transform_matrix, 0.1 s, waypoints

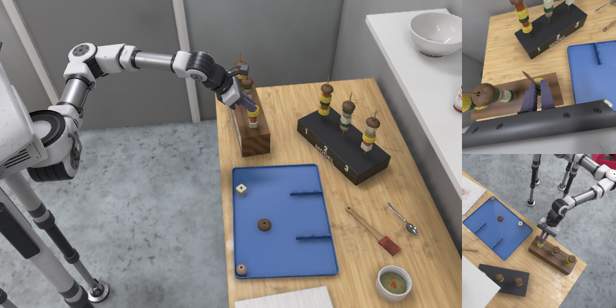R 817 -23 180, 59 -24 -77, -39 -92 -1, 9. Base. Camera 277 -837 1044, 33 58 -74, 84 -54 -5
matrix: 0.708 -0.388 0.590 0.817 -0.303 -0.921 -0.243 -0.023 0.638 -0.007 -0.770 0.180; gripper: 0.009
base: 0.000 0.000 0.000

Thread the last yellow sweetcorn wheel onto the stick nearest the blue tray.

matrix: 0.692 -0.396 0.604 0.822 -0.298 -0.918 -0.262 -0.023 0.658 0.001 -0.753 0.150
base: 0.001 0.000 0.000
